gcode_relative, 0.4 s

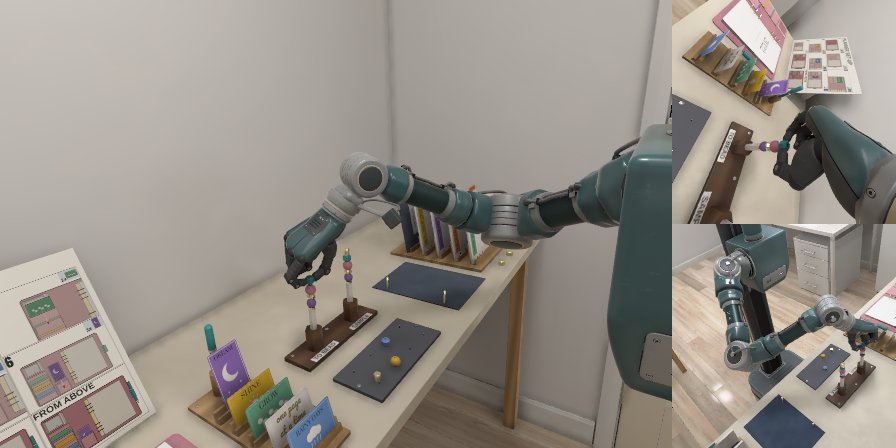R 578 -16 136, 33 -8 -94, 24 97 0, 5, tips 17 32 106, 18 60 108, 7 44 67, -10 41 60, -22 41 55. Base. Camera 91 488 480, 60 -74 -32, -79 -61 -8

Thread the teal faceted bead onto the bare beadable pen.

G91 G1 X0.0 Y0.1 Z-1.5 A0.0 B0.0 C0.0 S2.7
M100 (thumb) -0.1 -1.7 0.6
M100 (index) -1.0 2.4 1.6
